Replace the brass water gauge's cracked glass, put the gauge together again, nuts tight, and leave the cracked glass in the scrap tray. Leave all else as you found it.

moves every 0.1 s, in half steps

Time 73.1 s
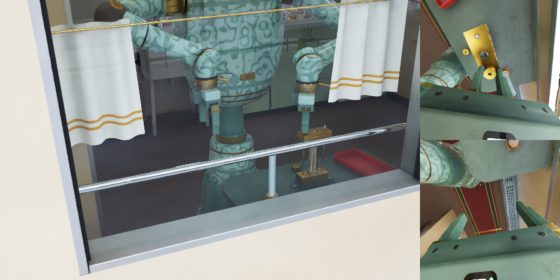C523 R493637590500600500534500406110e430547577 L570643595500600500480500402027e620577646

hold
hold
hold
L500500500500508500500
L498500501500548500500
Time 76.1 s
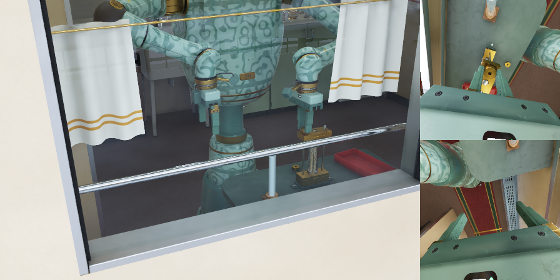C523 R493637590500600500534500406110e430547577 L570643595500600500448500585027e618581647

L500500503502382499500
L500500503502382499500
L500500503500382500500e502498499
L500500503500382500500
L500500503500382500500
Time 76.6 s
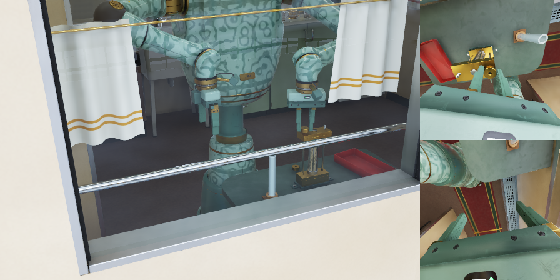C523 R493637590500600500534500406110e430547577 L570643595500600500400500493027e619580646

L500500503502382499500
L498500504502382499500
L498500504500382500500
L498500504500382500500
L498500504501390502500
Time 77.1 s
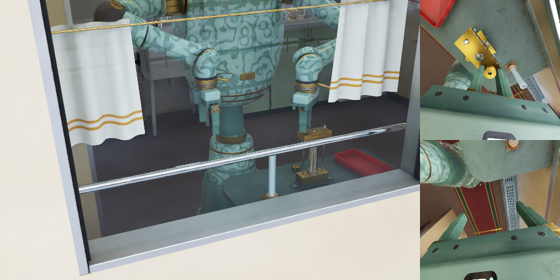C523 R493637590500600500534500406110e430547577 L570643595500600500460500409027e620577645

L498500504501430502500
L497500503500474500500
hold
hold
L497500503500500500510
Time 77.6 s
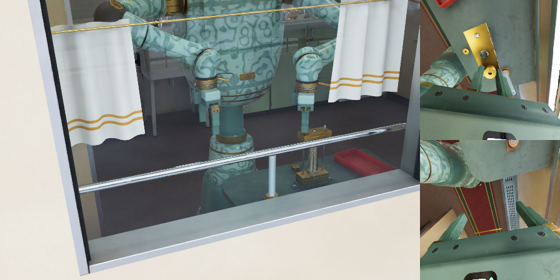C523 R493637590500600500534500406110e430547577 L570643595500600500480500402027e620576645

L497500503501500502509
hold
hold
L501498502499510498500
L501498502499550498500e498508504
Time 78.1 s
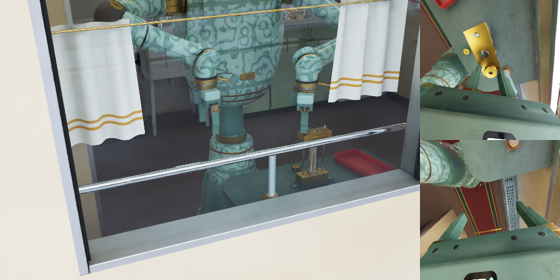C523 R493637590500600500534500406110e430547577 L570643595500600500473500404036e620576645

L500500500500592500500
L500500500500614500500
L500500500500618500500
L500500500500618500500
L500500500500618500500
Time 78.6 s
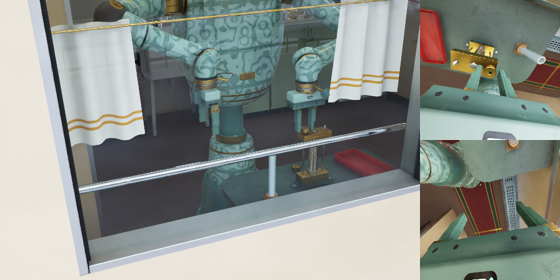C523 R493637590500600500534500406110e430547577 L570643595500600500403500475036e619579646

L501498502500618500500
L501498502500618500500e497512505
L500500500500620500500
L498500501500618500500
L498500501500618500500
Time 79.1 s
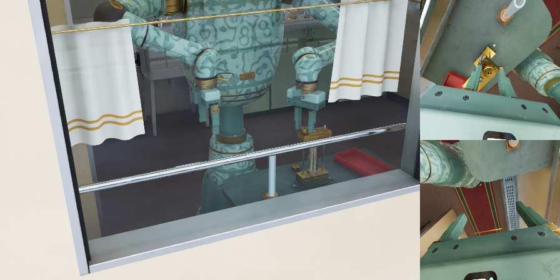C523 R493637590500600500534500406110e430547577 L570643595500600500434500575036e618581647

L500500500498618501500
L500500500498618501500
L501500502500618500500
L500500500500618500500e495510504
L500500500500610500464
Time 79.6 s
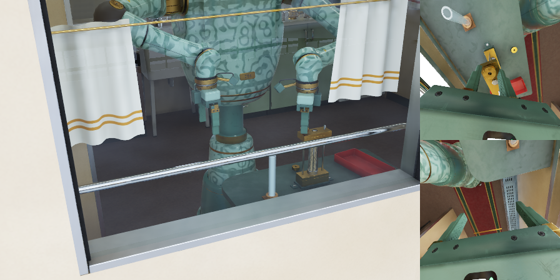C523 R493637590500600500534500406110e430547577 L570643595500600500525500597036e618582648

L498500501500570500500
L501498502500526500500
hold
L501498502500492500500
L501498502500450500500
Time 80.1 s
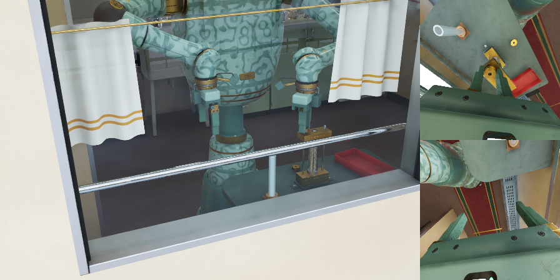C523 R493637590500600500534500406110e430547577 L570643595500600500553500585026e618583648

L501498502500406500500
L501498502500386500500
L500498503502380499500
L500498503502380499500
L500498503502382499500
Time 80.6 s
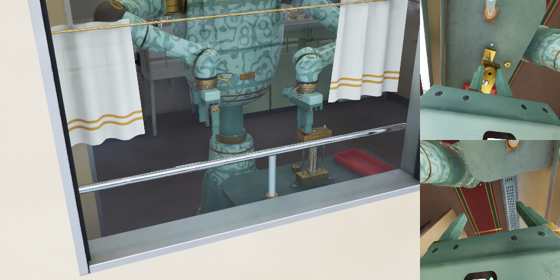C523 R493637590500600500534500406110e430547577 L570643595500600500449500586026e618581647

L500498503502380499500e500498497
L500498503502380499500
L500498503502382499500
L500498503500382500500
L498498504500382500500
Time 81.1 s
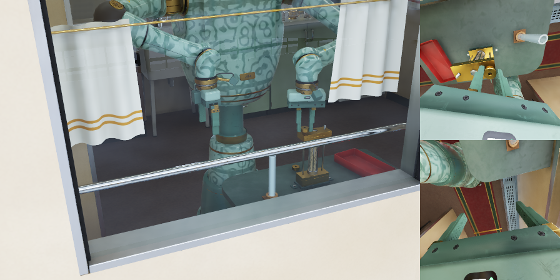C523 R493637590500600500534500406110e430547577 L570643594500600500400500504026e619580646

L498498504502382499500
L498498504501380502500
L498498504500380500500
L498498504502382499500
L498498504501390502500
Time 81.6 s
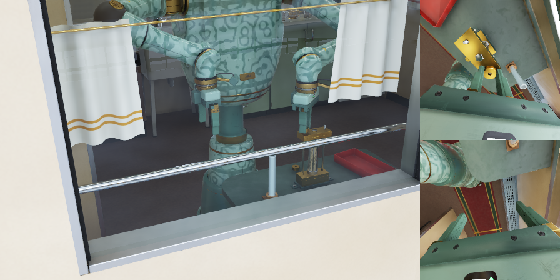C523 R493637590500600500534500406110e430547577 L570643595500600500460500408026e620577645

L497498503501430502500
hold
L497498503500496500500
hold
hold
L497498503500502500510
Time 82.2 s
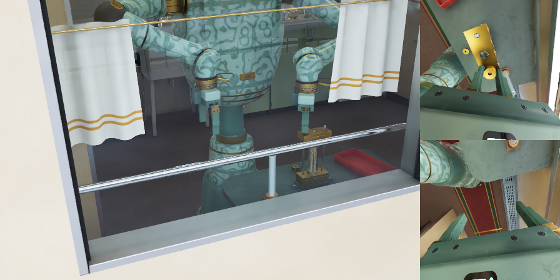C523 R493637590500600500534500406110e430547577 L570643595500600500480500402026e620576645

hold
hold
hold
L501500502500508500500
L501500502500548500500e498510504
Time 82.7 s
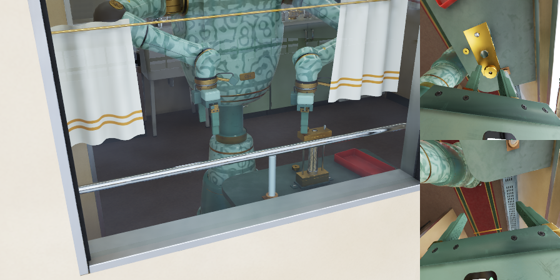C523 R493637590500600500534500406110e430547577 L570643595500600500479500402036e620576645

L500498500500592500500
L500498500500614500500
L500498500500618500500
L500500500500618500500
L500500500500618500500
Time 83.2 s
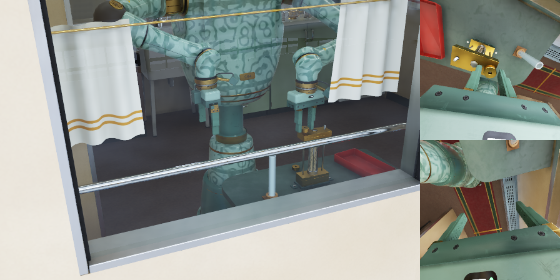C523 R493637590500600500534500406110e430547577 L570643595500600500407500464036e619579646

L498500501500620500500
L498500501500620500500e497512505
L500500503500618500500
L501498502500618500500
L500498500500618500500
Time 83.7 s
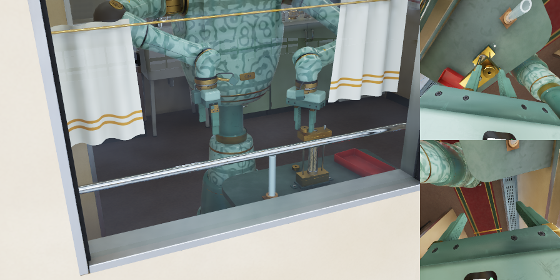C523 R493637590500600500534500406110e430547577 L570643595500600500426500567036e619581647

L500500500500618500500
L500500500500618500500
L500500500500618500500
L498498501498618501500e497512505
L498498501498610501464
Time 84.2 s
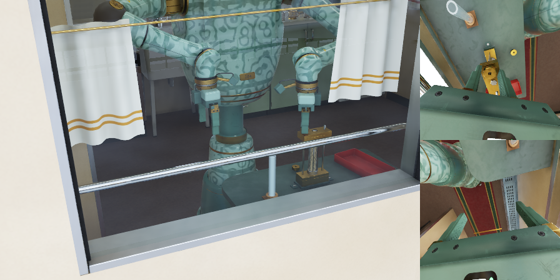C523 R493637590500600500534500406110e430547577 L570643595500600500525500597036e618582648

L501500502500570500500
L501500502500526500500
hold
L501500502500492500500
L501500502500450500500
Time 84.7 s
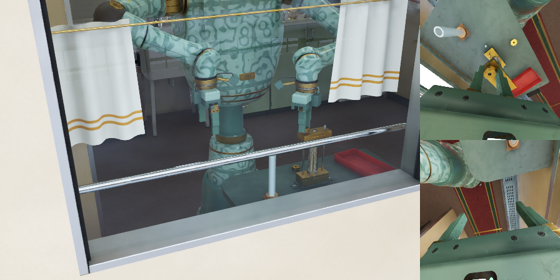C523 R493637590500600500534500406110e430547577 L569643595500600500554500584027e618583648

L501500502502406499500
L501500502502386499500
L501500502502380499500
L503500503502380499500
L503500503502382499500e500496500
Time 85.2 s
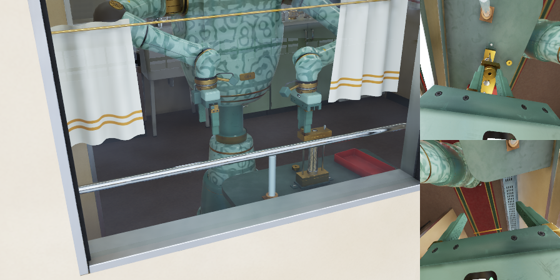C523 R493637590500600500534500406110e430547577 L569643595500600499458501591027e619581647

L501500504502382499500
L501500504502382499500
L501500504503382500500
L500500506503382500500
L500500506503380500500
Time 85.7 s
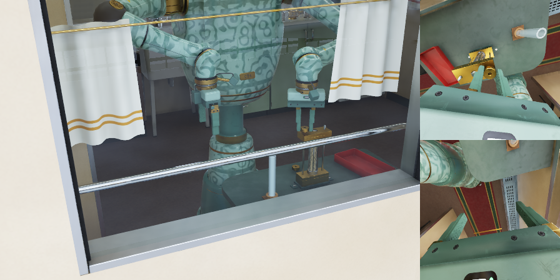C523 R493637590500600500534500406110e430547577 L570643594500600500401500515027e619579646

L500500506501380502500
L500500506501382502500
L497500505503382500500
L497500505501382502500e500498497
L497500505500390500500
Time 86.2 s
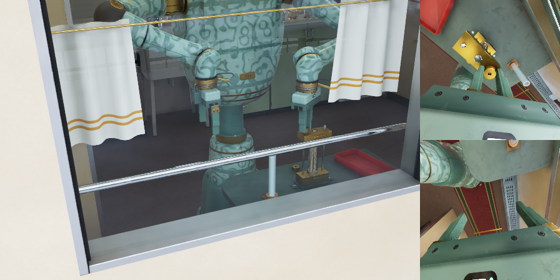C523 R493637590500600500534500406110e430547577 L570643595500600500451500413027e620577646

L495500504501430502500
L495500504501472502500
hold
hold
L495500504501502502510
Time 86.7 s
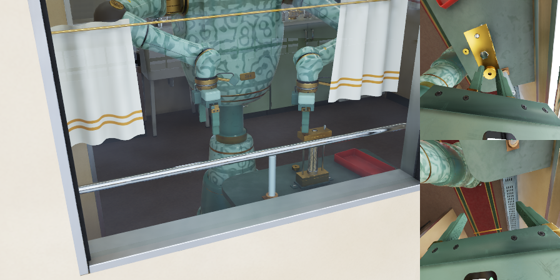C523 R493637590500600500534500406110e430547577 L570643595500600500480500402027e620577645

L495500504501502502509
hold
L500498500500500500500
L500498500500508500500
L500500500500548500500
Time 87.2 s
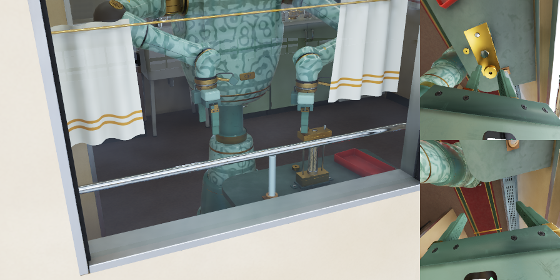C523 R493637590500600500534500406110e430547577 L570643595500600500478500402036e620577645

L500500500500592500500
L500500500500614500500
L498498501498618501500
L501500502498618501500e498512507
L501500502500620500500
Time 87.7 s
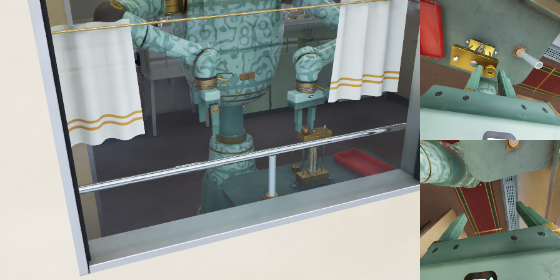C523 R493637590500600500534500406110e430547577 L570643595500600500407500464036e619579646

L500500500500618500500
L498500501500618500500
L500500500500618500500
L500498500500618500500
L500498500498620501500e497512505
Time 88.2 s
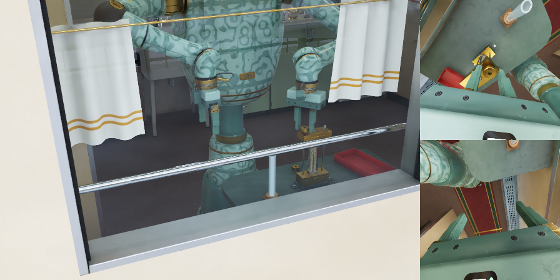C523 R493637590500600500534500406110e430547577 L570643595500600500425500566036e619580647

L498500501498620501500
L500500503500618500500
L501500502500618500500
L500500500500618500500
L500500500498610501464
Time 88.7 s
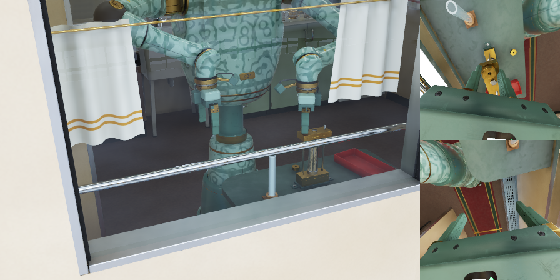C523 R493637590500600500534500406110e430547577 L570643595500600500526500597036e618582648

L498500501498570501500
L500500503500526500500
hold
L500500503500492500500
L500500503500450500500
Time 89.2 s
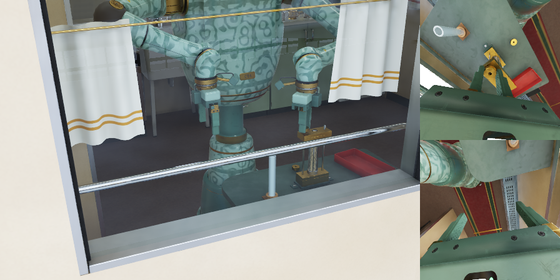C523 R493637590500600500534500406110e430547577 L570643595500600500553500585026e618582648

L500500503500406500500e500502500
L500500503500386500500
L500500503502382499500
L500500503502382499500
L500500503502380499500
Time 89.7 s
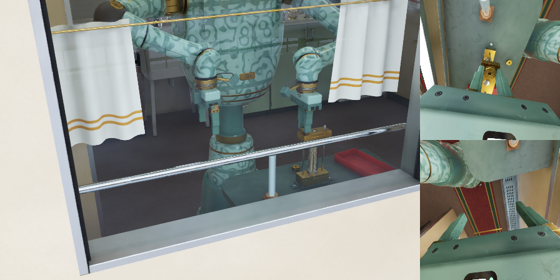C523 R493637590500600500534500406110e430547577 L570643595500600500458500591026e618581647

L500500503502382499500
L500500503502382499500
L500500503502382499500
L500498503502382499500
L500498503502382499500e502498499
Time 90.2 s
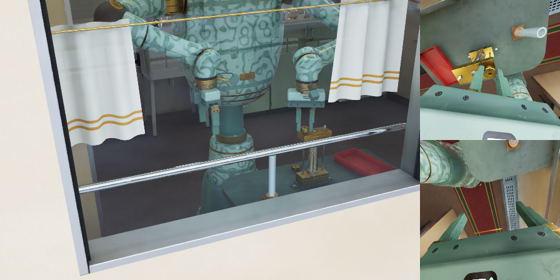C523 R493637590500600500534500406110e430547577 L570643595500600500400500505026e619579646

L500498503500380500500
L498498504500382500500
L498498504502382499500
L498498504502382499500
L498498504500390500500
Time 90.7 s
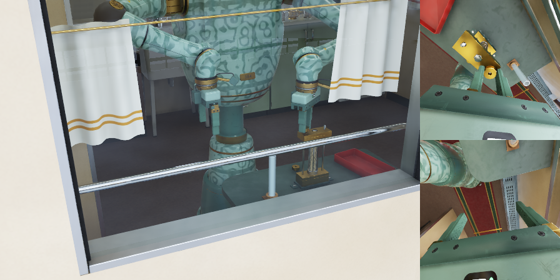C523 R493637590500600500534500406110e430547577 L570643595500600500451500413026e620577646

L498498504500430500500
hold
hold
hold
L497498503503500500510
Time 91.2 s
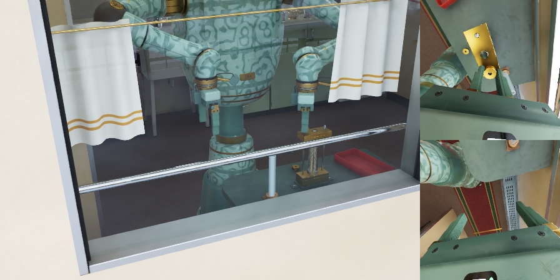C523 R493637590500600500534500406110e430547577 L570643595500600499480499402026e620577645

hold
hold
hold
L502500499498524501500
L501500502498564501500
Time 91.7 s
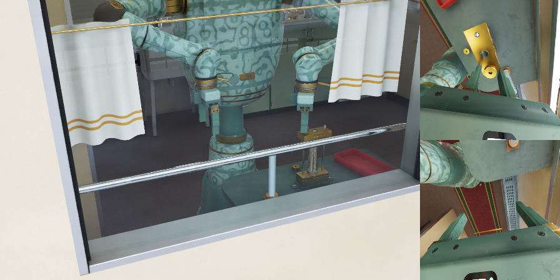C523 R493637590500600500534500406110e430547577 L570643595500600500474500403036e620577645

L501500502500592500500
L500500500500600500500
L500500500500600500500
L500498500498602501500e497512505
L498498501498602501500
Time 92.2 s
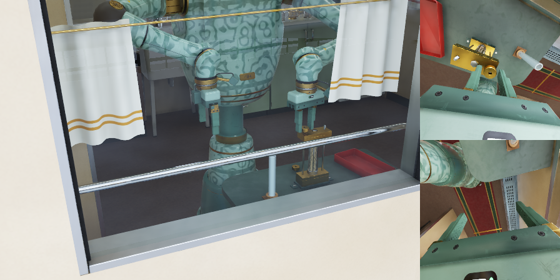C523 R493637590500600500534500406110e430547577 L570643595500600500408500460036e619579646

L500500503500600500500
L501500502500602500500
L500498500500602500500
L500500500500578500464
L500500500500538500500
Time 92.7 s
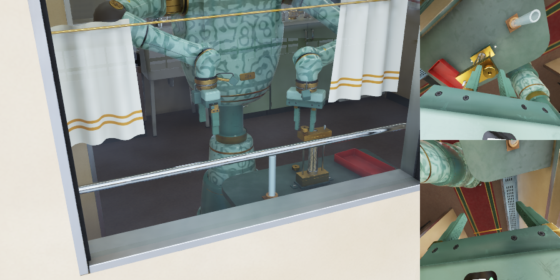C523 R493637590500600500534500406110e430547577 L570643595500600501409500541036e619580647

hold
hold
hold
hold
L498498501500478500500
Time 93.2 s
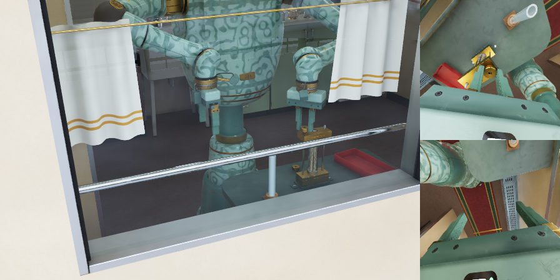C523 R493637590500600500534500406110e430547577 L570643595500600501413500549027e619580647

L498498501500438500500
L498496501500410500500
L498494501499400498500e502496499
L498494501499398498500
L498492501500398500500
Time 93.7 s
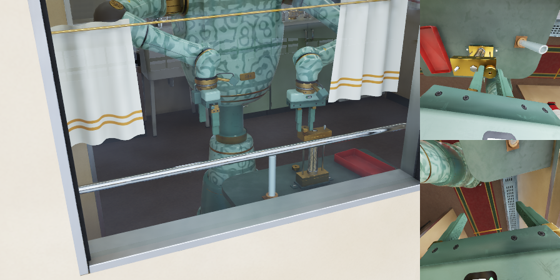C523 R493637590500600500534500406110e430547577 L570643595500600500403500475027e619579646

L500492500500398500500
L500490500502398499500
L500490500502400499500
L500488500500398500500
L500494503500420500500
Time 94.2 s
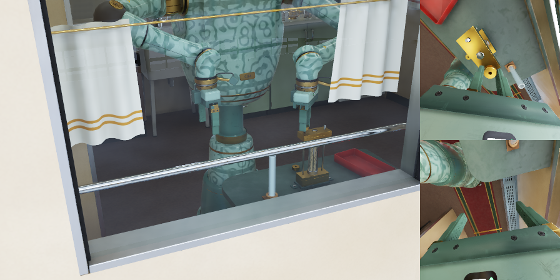C523 R493637590500600500534500406110e430547577 L570641595500600500463500407027e620576645

L500500503500460500500
hold
hold
hold
hold
L500492500
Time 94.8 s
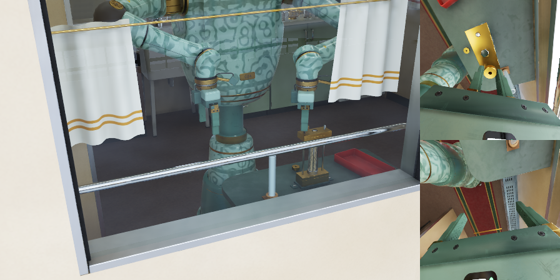C523 R493637590500600500534500406110e430547577 L570641595500600500480500402027e620576645

L501486502
L502478506500508500500
L505474512500518500500
L509476526500540500500e520494517
L516482544500564500500e527500529
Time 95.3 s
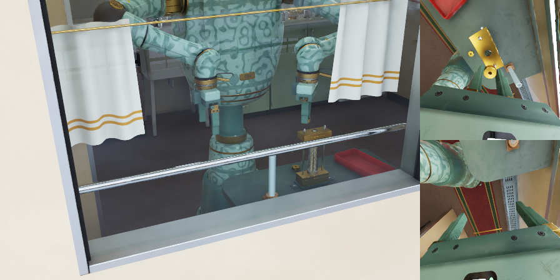C523 R493637590500600500534500406110e430547577 L571636599500600500459500409027e623573647

L521492559500586500500e533506543
L526502567500600500500e535510551
L527512569500602500500e534514555
L526524565502598499500e529518556
L528546552502588499500
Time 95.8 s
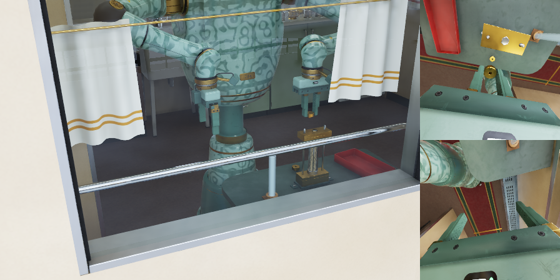C523 R493637590500600500534500406110e430547577 L578639616500600500403500475027e632576660

L529570541500578500500
L530592532500568500500
L530606527500562500500
L531610524500560500500
L531608524497558500500
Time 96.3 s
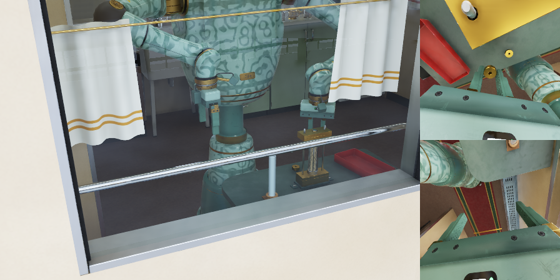C523 R493637590500600500534500406110e430547577 L586663623500600501404500530027e632587673

L527604522497554500500
L522600520500548500500
L517584514500536500500
L511568509500522500500
L503548503497510500500
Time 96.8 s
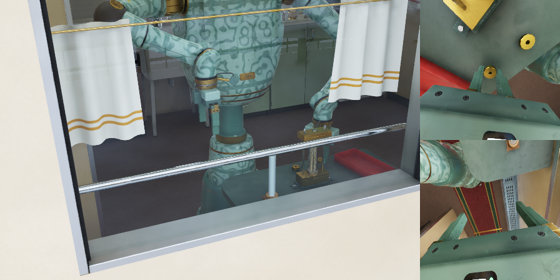C523 R493637590500600500534500406110e430547577 L591689627500600501423500563027e627595676

L501530502
L500516500500500500500
L500508500
L500506500
hold
hold
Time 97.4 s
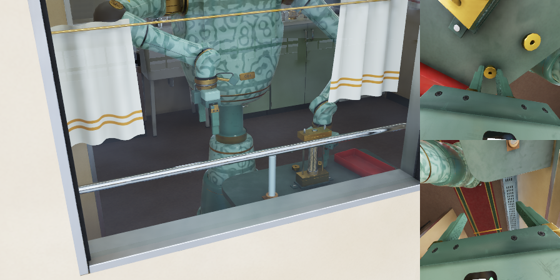C523 R493637591500600500534500406110e430547577 L591691627500600500423500564027e626596676

R514500501 L500508500500500500517
R531500503500500500493 L500506500
R556500505 L500498500
R577498508500500500494 L502480499498502501500
R596498511 L504462499493512498500
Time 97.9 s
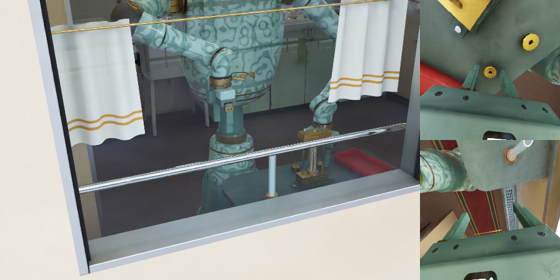C523 R504637591500600500534500406097e442548573 L591690627500600500423500564044e626596676

R604498512500500500493 L506448498486528496500
R608498511 L510442494474552491500
R611498511500500500494 L515438490463572484497
R610500512 L516438491458586475500
R610500512500500500493 L518438490455592465497
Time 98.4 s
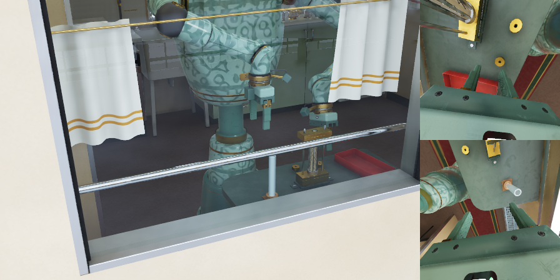C523 R536637594499600500534500406077e472549571 L595673625506595468476532592040e635588686

R610500512 L518436490454592455500
R610498509500498497494 L516434491456586448500e525464542
R610498509 L516432491457582440500
R607500509499500498495 L516432491458578431496
R600500507 L516432494458570423500
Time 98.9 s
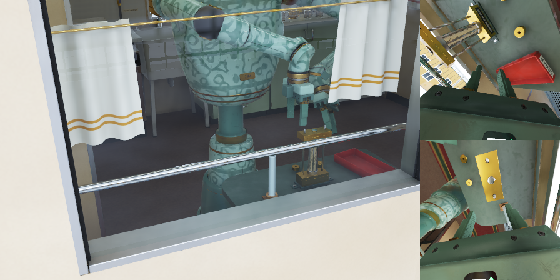C523 R566637597500600501534501406066e498554580 L600656623511569428564550558036e641579697

R587500507 L516432494460562419500
R564500504 L513432494463554419500
R540500500 L513438494467544423500
R517500499 L509454495472528439500
R504500499500500500497 L506472498482516460500
